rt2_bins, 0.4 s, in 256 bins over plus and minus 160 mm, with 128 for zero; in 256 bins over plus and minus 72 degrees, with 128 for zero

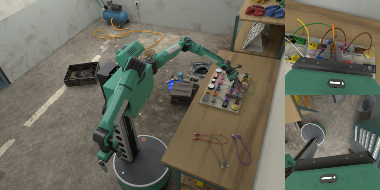R 261 -537 420, 0 0 -100, 0 -100 0, 110. L 678 658 107, 64 0 -77, 0 -100 0, 15. Base. Camera 822 -963 1471, -42 60 -68, 87 48 -12

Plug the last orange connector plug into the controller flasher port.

0 128 128 128 128 128 128 0 128 128 150 128 128 128 255 128 128 128
